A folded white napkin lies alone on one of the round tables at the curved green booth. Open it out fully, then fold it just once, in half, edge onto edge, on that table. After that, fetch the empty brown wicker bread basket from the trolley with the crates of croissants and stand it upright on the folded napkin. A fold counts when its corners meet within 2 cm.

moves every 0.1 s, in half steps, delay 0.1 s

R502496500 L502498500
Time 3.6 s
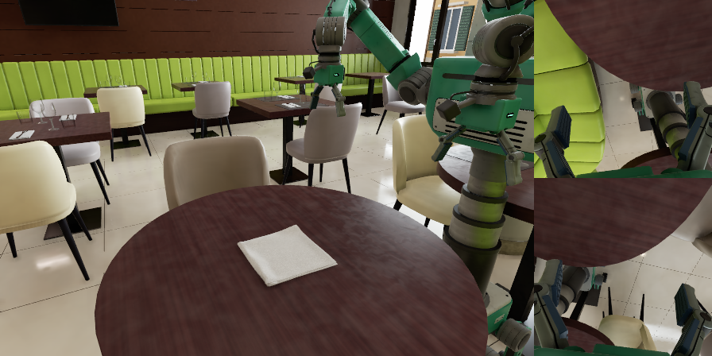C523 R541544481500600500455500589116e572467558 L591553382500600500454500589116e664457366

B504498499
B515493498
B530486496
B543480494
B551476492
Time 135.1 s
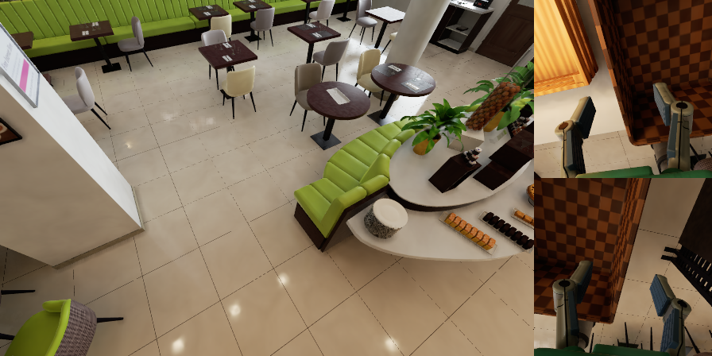C552 R381834000500600500413500451070e302753000 L430834000500600500413500451070e449750000

hold
R498526502 L498528502
R498556500 L498558502
R498570500 L498570502
R500558500e515534481 L500556500
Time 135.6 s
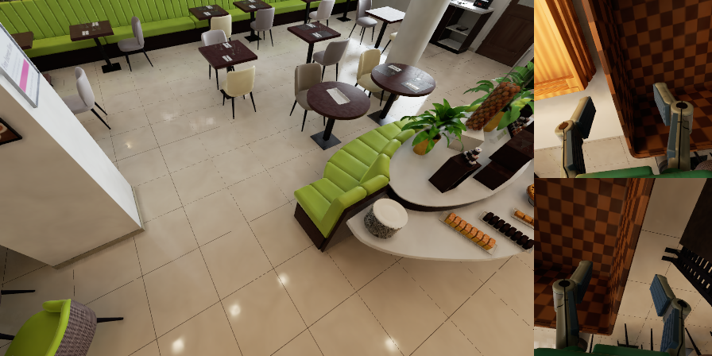C552 R381843000500600500413500451070e304757000 L430843000500600500413500451070e449753000

R500534504e509526487 L500532502
Re504514492 L498510504
hold
R498494502
R498496502500498500460 L500496502500500500460
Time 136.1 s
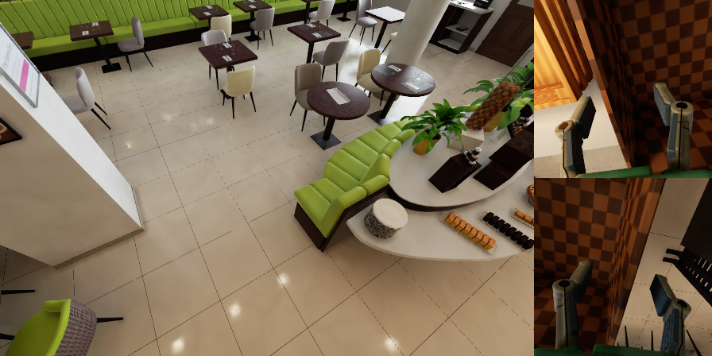C552 R381848000500600500413500451070e304759000 L430848000500600500413500451070e450755000

R498498502500498500460 L500496502500500500460
R500498502500500500460 L498496502500500500460
hold
R500496502500500500460 L500498502500500500460
R498496502500500500460 L500498502500500500463
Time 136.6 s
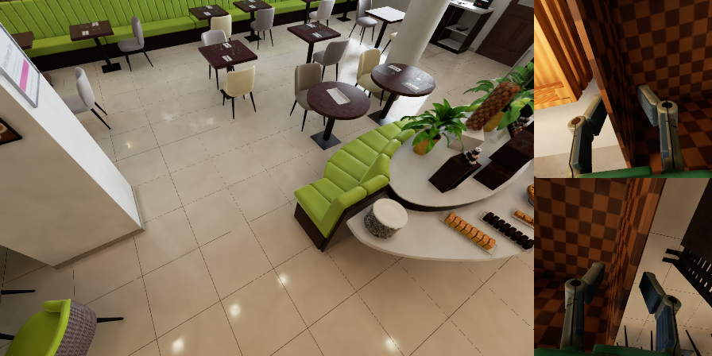C552 R381848000500600500413500451026e304759000 L430848000500600500413500451021e450755000

R498496502500500500475
hold
hold
hold
hold
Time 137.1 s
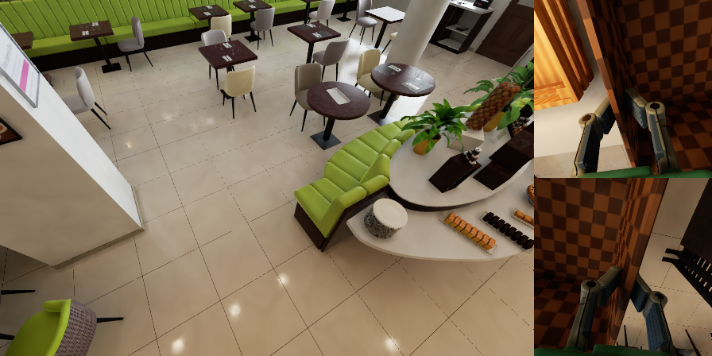C552 R380848000500600500413500451006e304759000 L430848000500600501413501451006e450755000

hold
R499468510 L494468506
R497440514 L491438509
R495420516 L489420513e500474524
R493422520 L487422515e501478522
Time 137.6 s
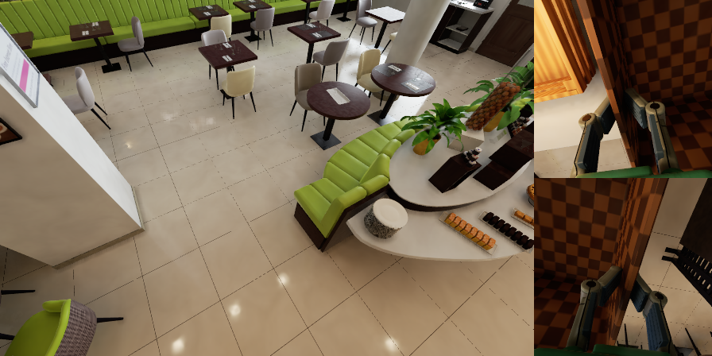C552 R379839000500600500413500451006e302754000 L429839000501600500413501451006e449751000

R490426525 L483426521e498474528
R484432537 L478430533e496468534
R470440560 L462440558e497460546
R459450582 L451450579e496456556
R450460595 L444460591e496456560
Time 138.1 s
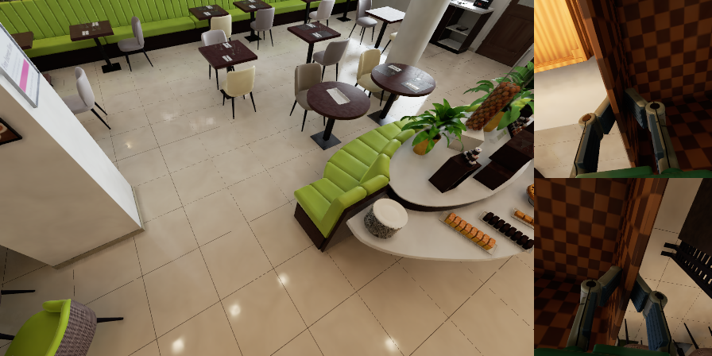C552 R373824000500600500413500451006e293744000 L423824000501600500413501451006e449740000

R452466591 L446466587e496462556
R470478560 L464478556e498478534
R490490525 L483490523e499496510
hold
hold
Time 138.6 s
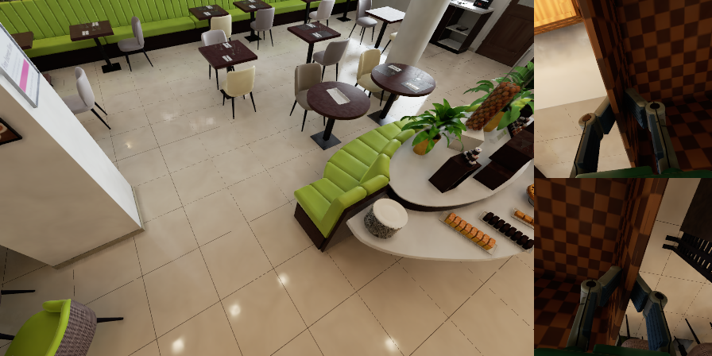C552 R366820000499600500413499451006e286739000 L417820000500600500413501451006e448735000

hold
L494494504498500500500 B499503505
B496508515
B493514527
B490519537
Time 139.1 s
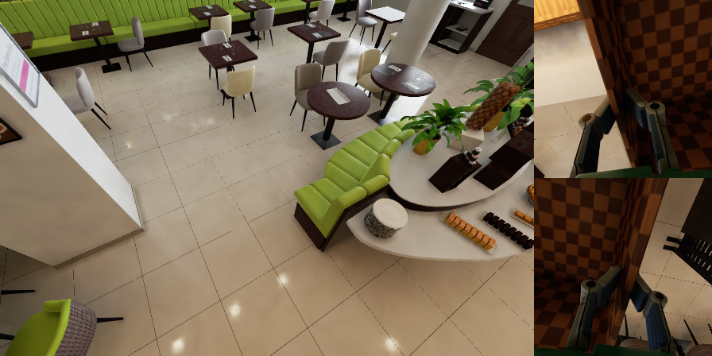C552 R371820000500600500415500448006e292739000 L420820000501600501415501447006e450735000

B487524547
B483529557
B481532565
B479535571
L496494502 B478537577
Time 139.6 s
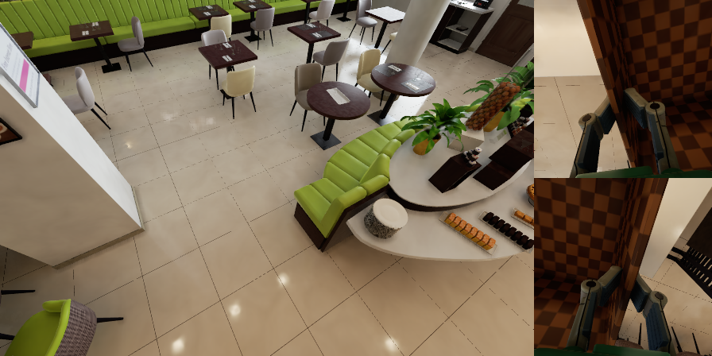C552 R401820000499600500427499431006e322739000 L443820000500600500428500431006e456735000

B476539581
B475540584
B474541584
B475541584
B476540581
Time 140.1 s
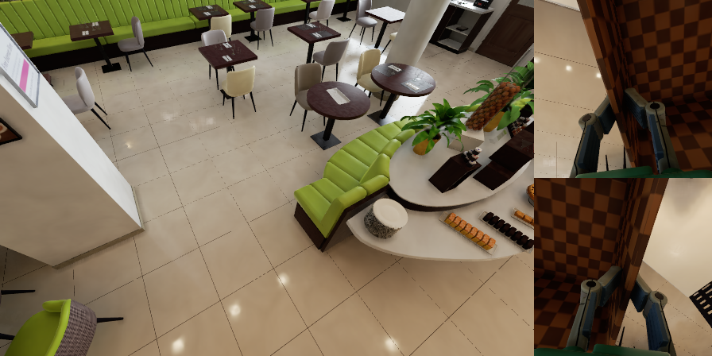C552 R432820000499600500451499413006e360739000 L460820000500600501451500413006e449735017

B477538577
B479535572
B481532566
B484528558
B486524548
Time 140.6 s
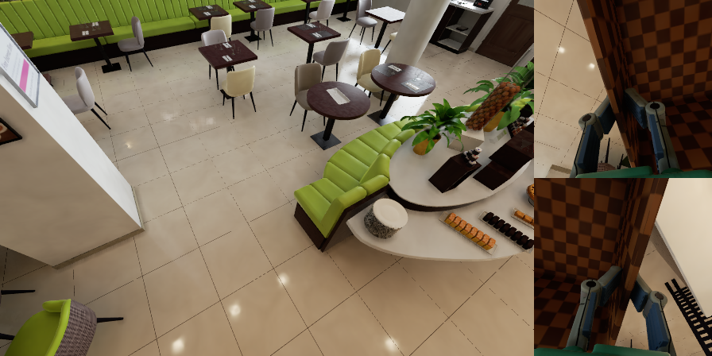C552 R447820000500600499474499404006e386739000 L462820000500600500474500403006e432735059

B489519538
B492513527
B496507516
B500503507
B503504505
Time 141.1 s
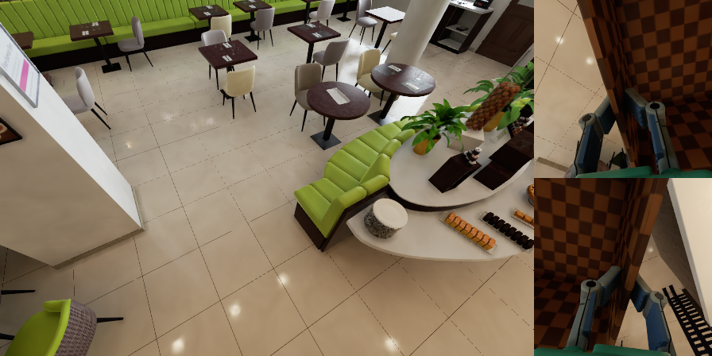C552 R449820000500600499482499402006e393739000 L459820003500600500483500401006e423735072

B507507510
B512513518
B517518525
B521524532
B525527538
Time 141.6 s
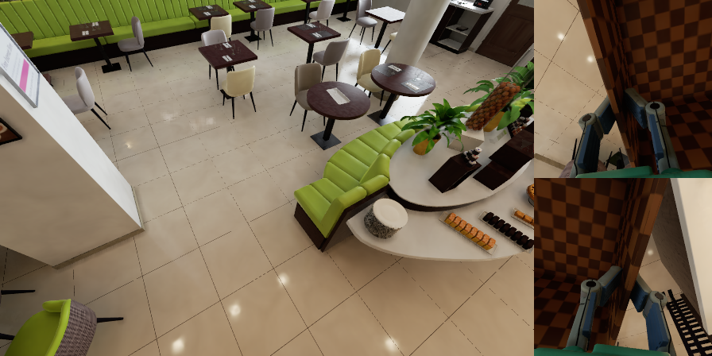C552 R460820000500600500489500401006e409739000 L466820014500600501490501401006e425735084

B528531544
B532535550
B535539556
B538542561
B540546566
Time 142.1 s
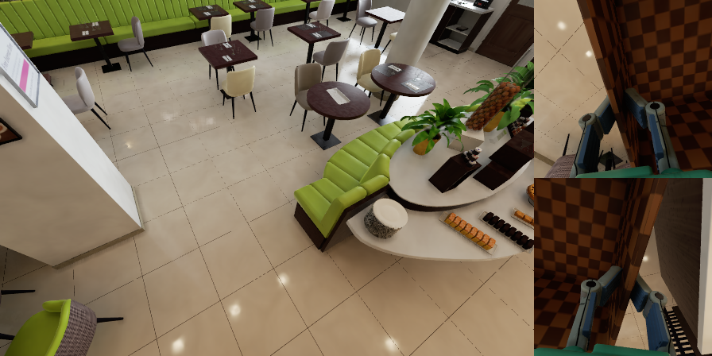C552 R484820000500600500508500400006e444739000 L479820052500600501508501400006e426735112

B543549570
B545552573
B546555576
B547557579
B549558581
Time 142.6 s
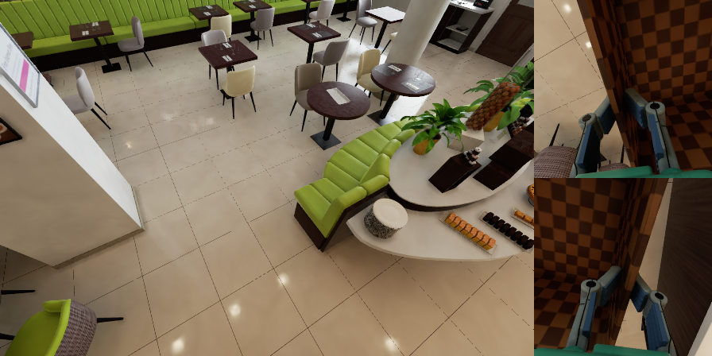C552 R504820054500600499534500406006e484739000 L485820108499600501534501406006e418735152

B550559582
B550559583
B550559583
B550559583
B550559582
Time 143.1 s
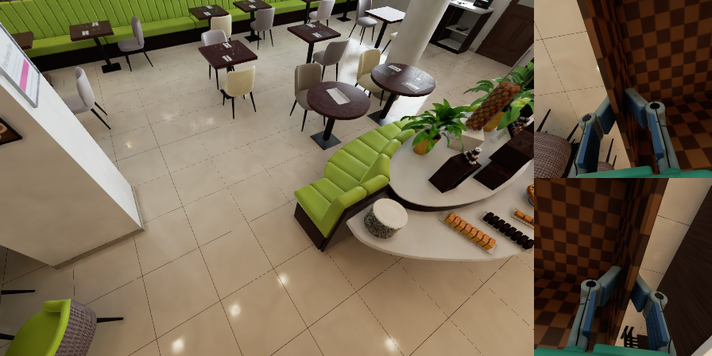C552 R508820124500600499560499420006e512739044 L474820170499600500560501420006e397735193

B548558580
B547556578
B546554575
B544551572
B541548568
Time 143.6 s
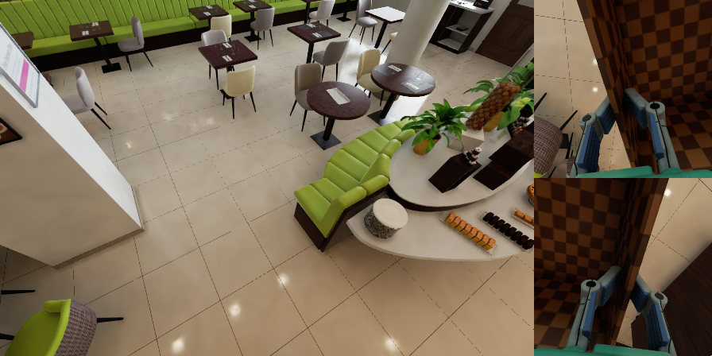C552 R493820188500600499579499439006e519739112 L447820223499600500580500439006e368735223

B539544564
B536541559
B533537554
B530533547
B527529541
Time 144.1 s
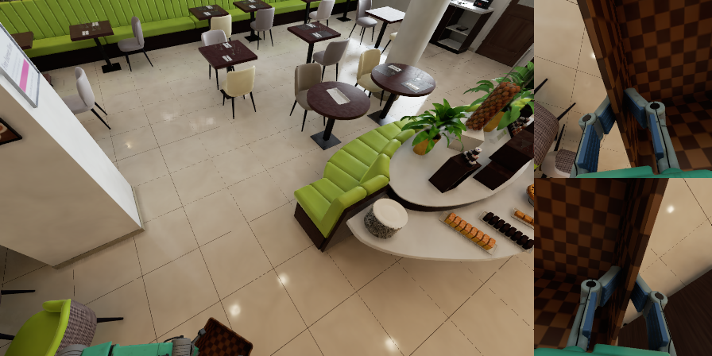C552 R470820231501600499590499456006e512739161 L419820256500600500590500457006e342735240

B523525536
B518520529
B514515522
B510510515
B505505509
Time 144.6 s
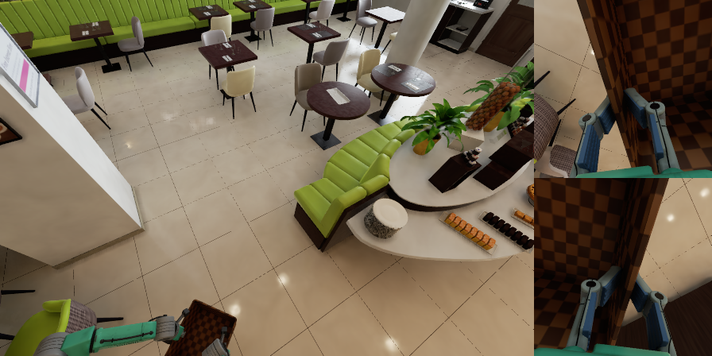C552 R457820250501600499594499465006e505739184 L403820270500600500594500466006e328735246

B503502503
B505502500
B511503500
B516506500
B523508500
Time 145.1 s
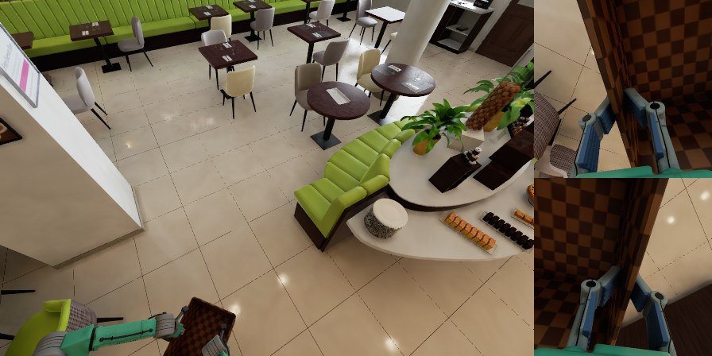C552 R458820254500600500594500466006e505739190 L403820273499600500594501466006e328735250

B529510500
B535511501
B539513501
B544514501
B549515501
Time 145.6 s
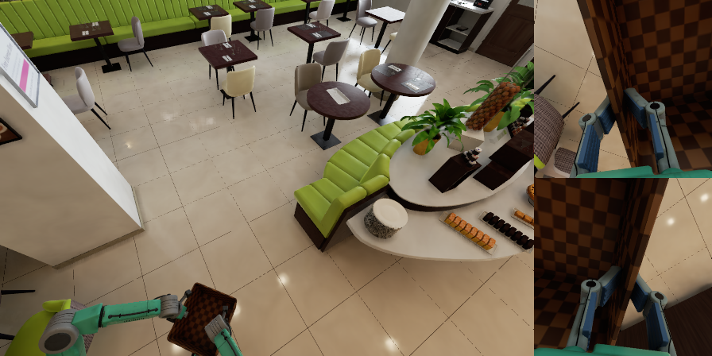C552 R457820274500600500594499466006e505739209 L403820293499600500594501467006e327735269

B553517502
B558519502
B561520502
B565521501
B567521501
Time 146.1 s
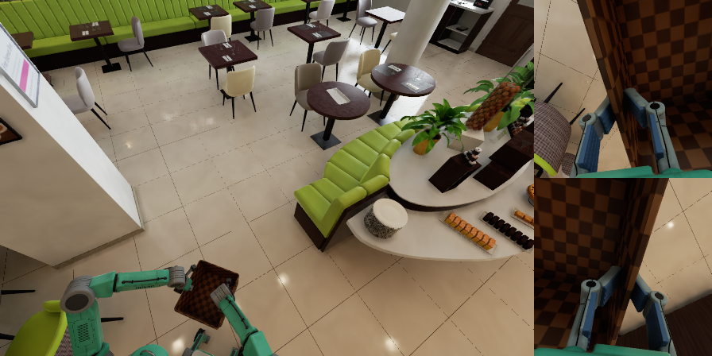C552 R458820306500600500594499467006e506739241 L404820325499600500594501467006e328735300

B570522502
B571523502
B573524502
B574524502
B575524502
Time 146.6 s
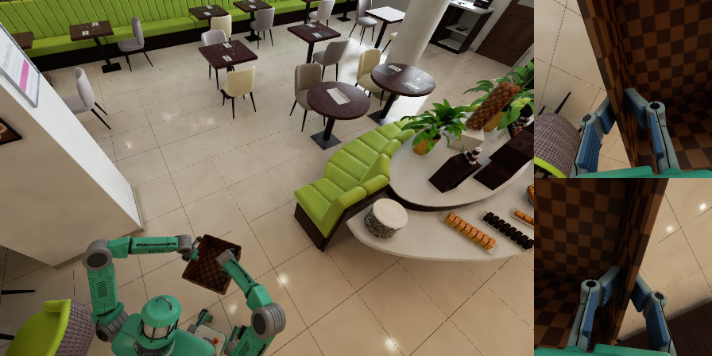C552 R458820345500600500595499467006e507739281 L404820363499600500595501468006e329735339

B574524501
B574524501
B573524502
B572523502
B570522502
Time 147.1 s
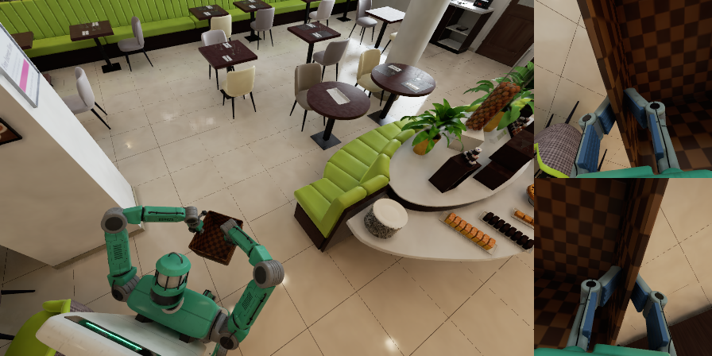C552 R458820385500600500595499468006e507739321 L404820403499600500595501468006e329735378

B568522502
B565521502
B561520501
B557519501
B554518501
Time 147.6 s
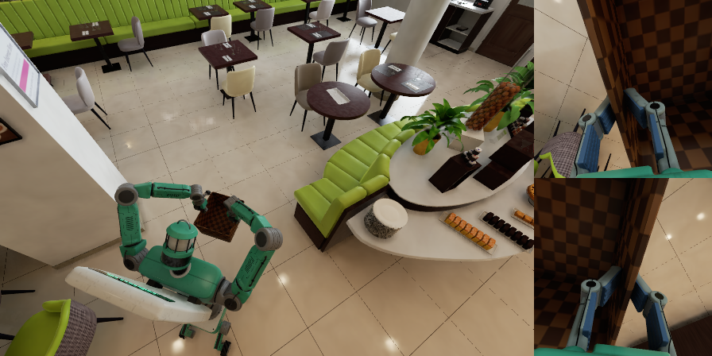C552 R458820420501600499595499468006e508739356 L404820438499600500595501469006e329735412

B550516501
B545514501
B540513501
B535511501
B529509501
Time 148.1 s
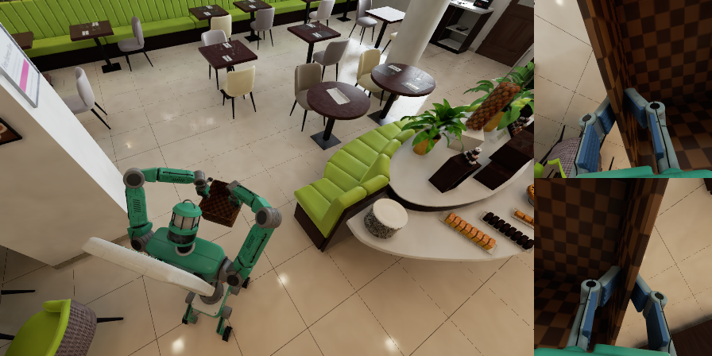C552 R458820444501600499595499469006e508739380 L403820462499600500595501469006e329735435

B523507501
B518506501
B512504500
B506502500
B503501500
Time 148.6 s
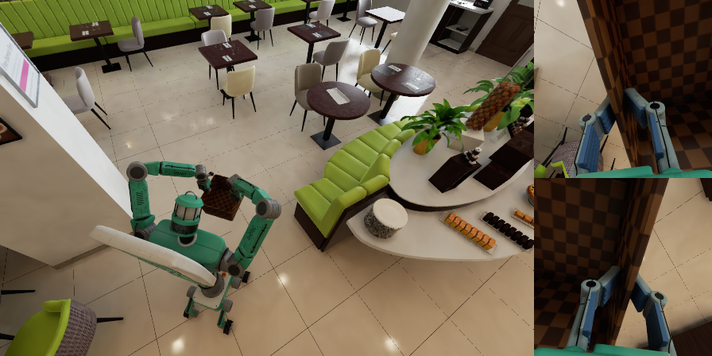C552 R458820453501600499595499469006e508739389 L403820471499600500595501469006e329735444

B506502500
B511503500
B518505500
B524507501
B530509501
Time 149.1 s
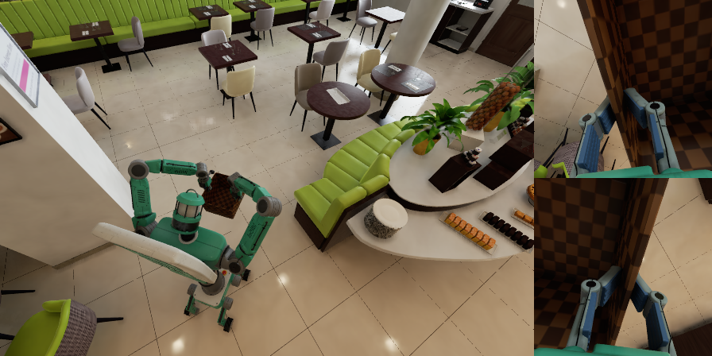C552 R459820459500600500595500469006e508739396 L404820477499600500595501470006e329735451

B535511501
B540512500
B545513500
B550514501
B554515501
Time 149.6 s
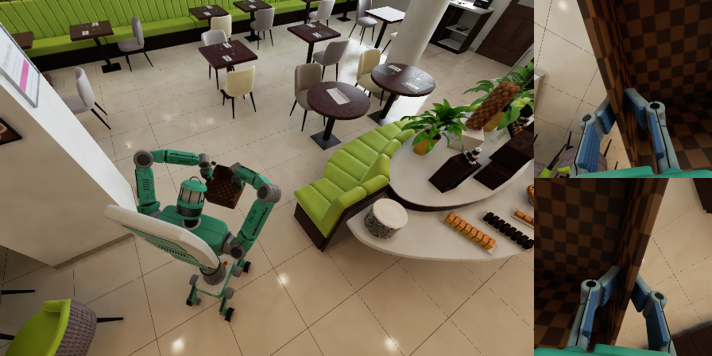C552 R459820481501600500595499469006e509739419 L404820499499600500595501470006e329735473

B558516501
B561518501
B565519501
B568520501
B571520502
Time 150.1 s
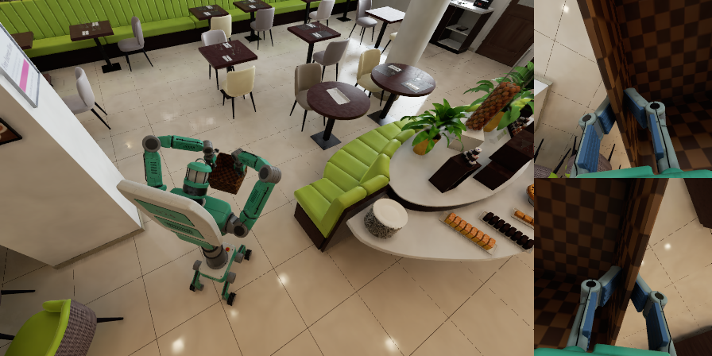C552 R460820515500600500595499470006e510739452 L405820532499600500595501470006e330735506

B572521502
B573521501
B575522501
B576522501
B575522501
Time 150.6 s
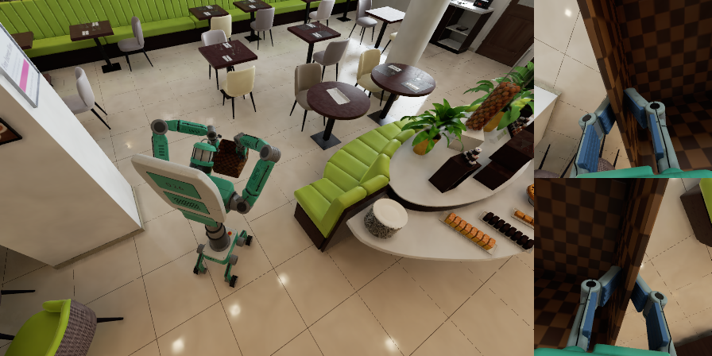C552 R460820555500600500595499470006e510739492 L405820572499600500596501471006e331735545

B575521501
B574521502
B573521502
B571521501
B569520501
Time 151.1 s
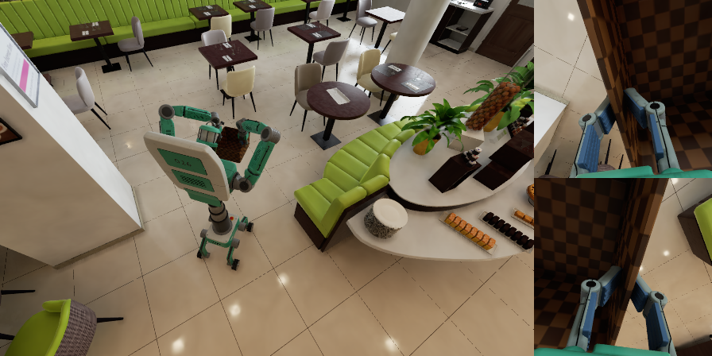C552 R460820595501600500596499471006e511739532 L405820611499600500596501471006e331735584

B566519501
B563518501
B559517501
B555516501
B551515501
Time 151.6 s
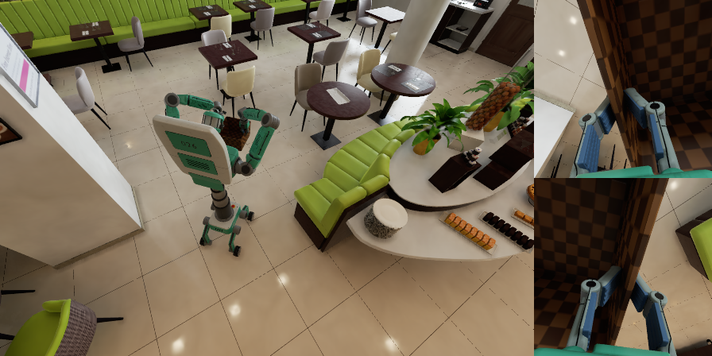C552 R460820628501600499596499471006e512739566 L405820645499600500596501471006e331735617

B547514501
B543513501
B538511501
B532509501
B526507500
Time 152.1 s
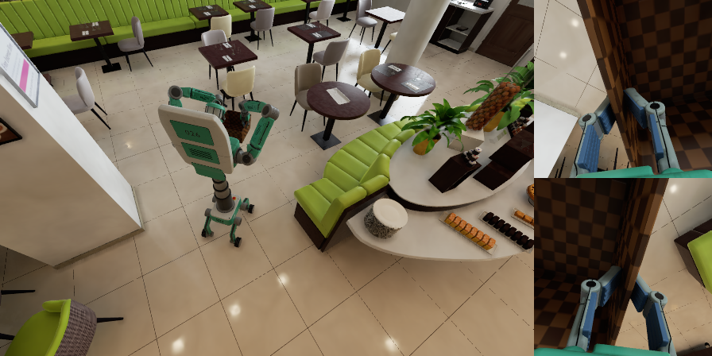C552 R460820651501600499596499471006e512739588 L405820667499600500596501472006e331735639

B520506500
B514504500
B509502500
hold
hold
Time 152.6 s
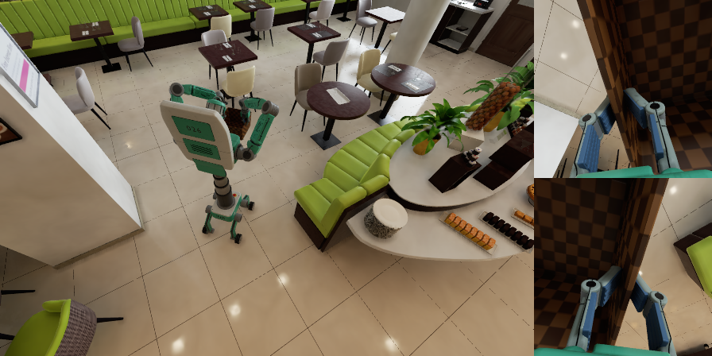C552 R460820658501600499596499471006e512739595 L405820674499600500596501472006e332735646

hold
hold
hold
hold
hold
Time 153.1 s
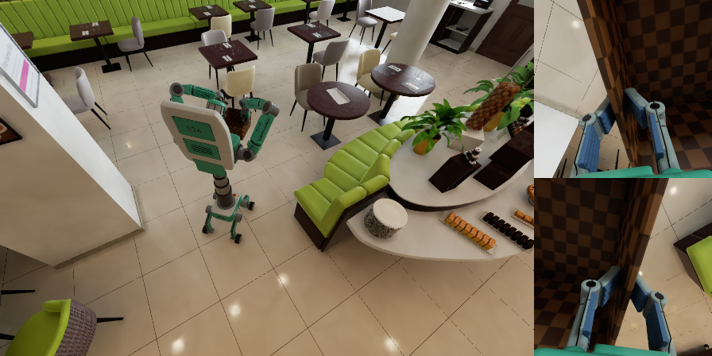C552 R461820657501600500596499471006e512739595 L406820674499600500596501472006e332735645

hold
R498496498500500500500 L498498498500500500500
B504500499
R500498498 B509501498
R500498500 L500496500 B515501496
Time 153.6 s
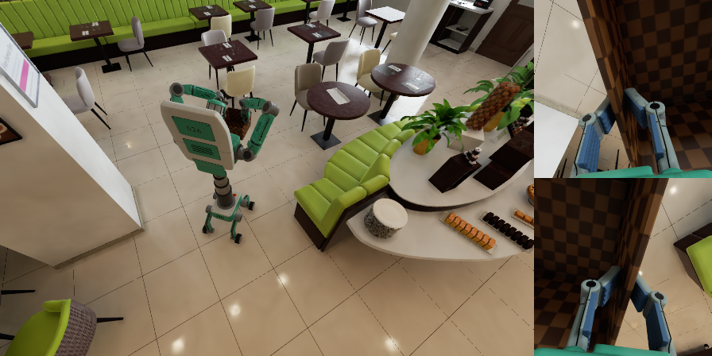C552 R461820658501600500596499471006e512739596 L406820675500600500596500471006e332735647

B520502494
B526502493
B532502492
B538502490
B543503489
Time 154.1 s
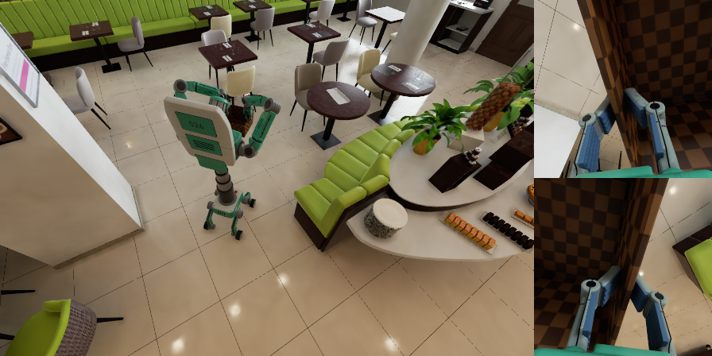C552 R467820670500600500595499468006e517739607 L412820688499600500595501469006e338735663

B547504487
B552504486
B556504485
B560504484
B563504483
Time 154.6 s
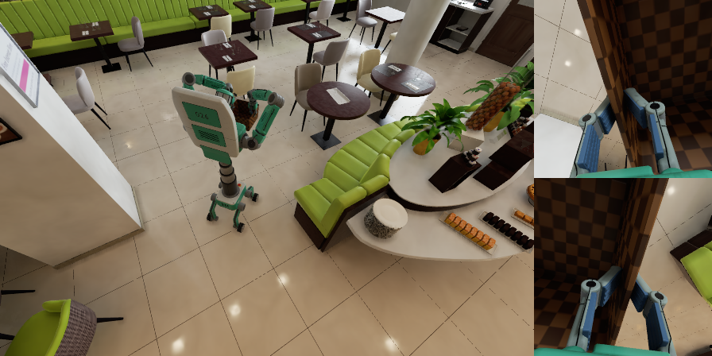C552 R478820694500600499593499464006e525739628 L425820714499600500593501464006e349735692

B567505482
B570505482
B573505481
B574505480
R500496496 B577505480
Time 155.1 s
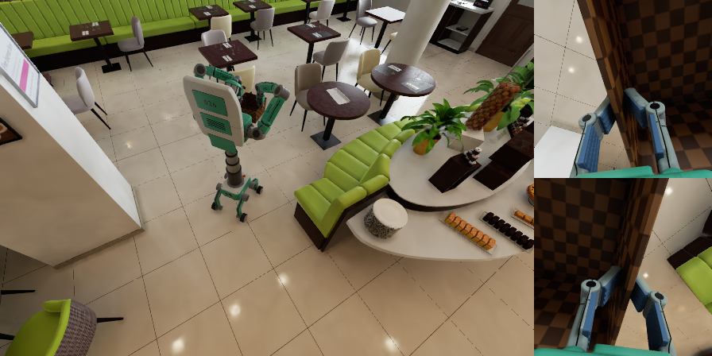C552 R496820724500600499591499458006e537739655 L443820748499600500591501458006e366735731

B577505480
B578505479
B579505479
B579505479
B578505479
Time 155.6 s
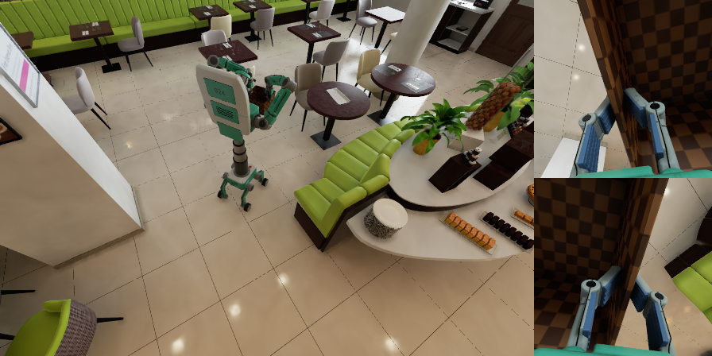C552 R517820755500600499587499451006e554739683 L467820783499600500587501451006e389735772

B577505479
B576505480
B574505480
B571505481
B569504482
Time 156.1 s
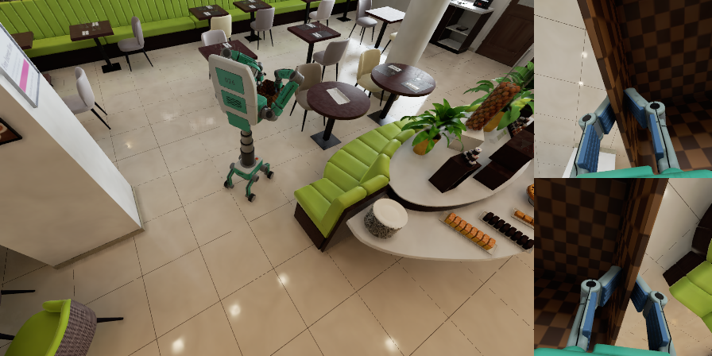C552 R540820784500600499583499445006e571739709 L492820816499600500584501445006e413735810

B566504483
B563504483
B559504484
B555504485
B550504487
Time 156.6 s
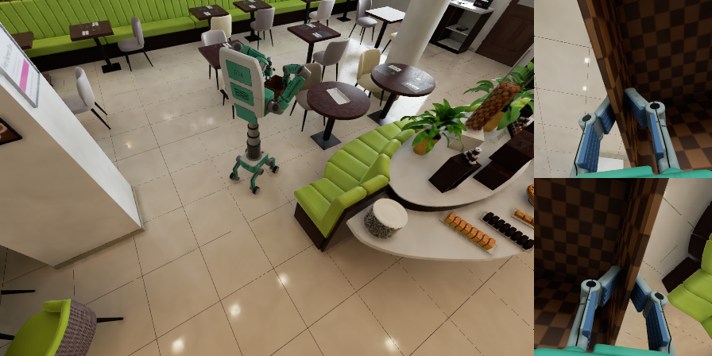C552 R560820806500600499580499440006e587739730 L514820841499600500580501440006e435735840

B546504488
B541503489
B536502490
B530502492
B525502494
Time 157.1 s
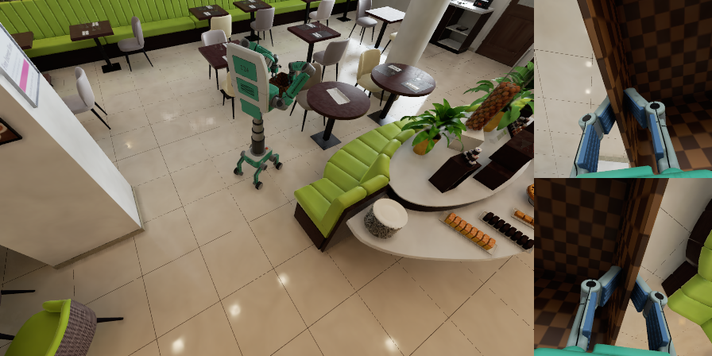C552 R574820820500600499578499437006e598739743 L529820856499600500578501437006e450735858

B519502495
B513501496
B507501498
B504500499
B506500498
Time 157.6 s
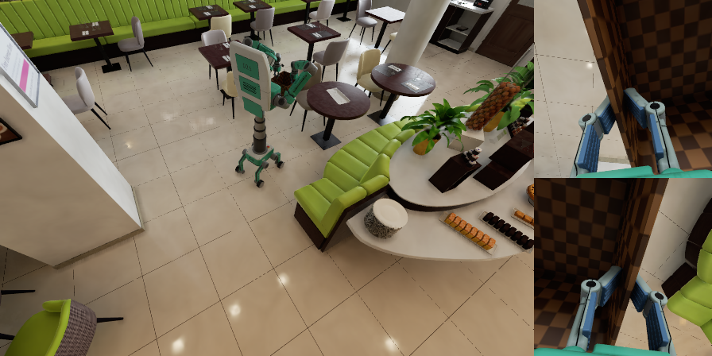C552 R578820824500600499577499436006e601739747 L534820861499600500577501436006e455735864

B512499496
B520499493
B528498491
B536498489
B542497487
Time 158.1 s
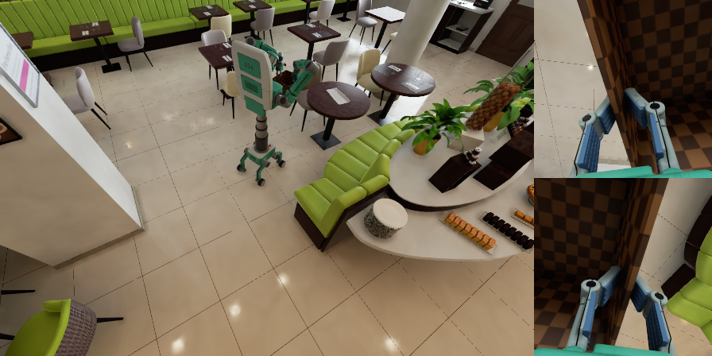C552 R587820830500600499575499434006e609739752 L544820868499600500576501435006e466735873

B548497484
B554496482
B559496481
B564495480
B567495478
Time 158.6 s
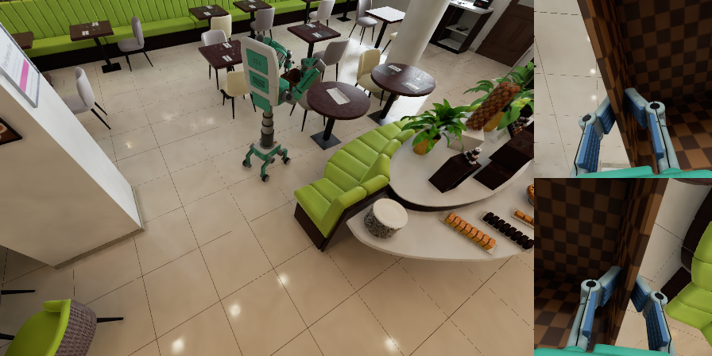C552 R611820844500600499571499429006e628739765 L571820884499600500571501430006e492735894

B571494477
B573494476
B575494476
B576495475
B576495475
